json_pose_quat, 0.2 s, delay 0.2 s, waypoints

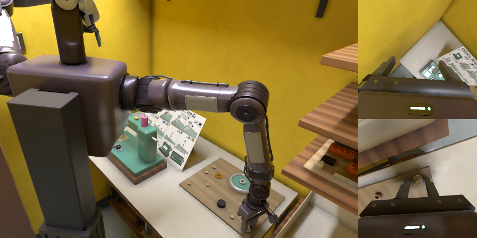R 33 -623 26, 0 0 -100, -59 81 0, 38. L 601 213 554, 39 -1 -92, -1 -100 0, 110. Base. Camera -601 -372 822, 87 7 -48, 11 -99 6
{"right": {"position": [0.033, -0.623, 0.026], "rotation": [0.001, 0.309, -0.951, 0.002], "gripper": 0.038}, "left": {"position": [0.601, 0.213, 0.554], "rotation": [0.003, 0.980, -0.002, 0.198], "gripper": 0.110}, "base": [0.000, 0.000, 0.000]}

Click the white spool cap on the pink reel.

{"right": {"rotation": [0.002, 0.308, -0.951, 0.001], "gripper": 0.000}, "left": {"rotation": [0.004, 0.981, -0.002, 0.194]}}
